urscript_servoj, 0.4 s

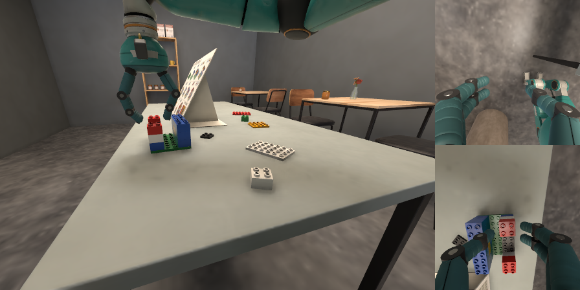R joints 112 43 -62 83 87 -100 -23, 569 -60 88, -2 0 -100, 6 100 0, 42, tips 0 -30 145, 12 29 147, -12 29 146. L joints 136 125 -83 132 -66 100 -52, 330 391 195, 0 0 -100, 0 -100 0, 60, tips 0 39 145, 12 -38 147, -12 -38 147. Torso joints 310. Base. Camera 171 -39 152, 85 -39 -35, -42 -91 0
servoj([1.9571, 0.7549, -1.0779, 1.4414, 1.5108, -1.7485, -0.3997]) # right
rq_move(170) # right
set_thumb([0.000, -0.030, 0.145]) # right
set_index([0.012, 0.029, 0.147]) # right
set_middle([-0.012, 0.029, 0.146]) # right
servoj([2.3758, 2.1754, -1.4464, 2.2959, -1.1604, 1.7498, -0.9087]) # left
rq_move(133) # left
set_thumb([0.000, 0.039, 0.145]) # left
set_index([0.012, -0.038, 0.147]) # left
set_middle([-0.012, -0.038, 0.147]) # left
set_torso([0.310])
set_base([0.000, 0.000, 0.0000])

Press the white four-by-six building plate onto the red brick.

servoj([1.9726, 0.7858, -1.0791, 1.4692, 1.5375, -1.7576, -0.3713]) # right
rq_move(214) # right
set_thumb([0.000, -0.018, 0.145]) # right
set_index([0.012, 0.017, 0.147]) # right
set_middle([-0.012, 0.017, 0.146]) # right
servoj([2.3788, 2.1755, -1.4419, 2.2952, -1.1570, 1.7546, -0.9072]) # left
set_index([0.012, -0.039, 0.147]) # left
set_middle([-0.012, -0.039, 0.147]) # left
set_torso([0.309])
set_base([0.000, 0.000, 0.0002])
